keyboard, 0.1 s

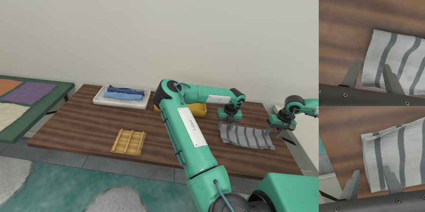R 630 655 605, -4 100 0, -99 -4 16, 45. L 387 654 645, 4 100 -1, 99 -5 -17, 45. Base. Camera 698, 2 62 78, 100 -4 0

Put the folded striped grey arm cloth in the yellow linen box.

R> f7 L> f7
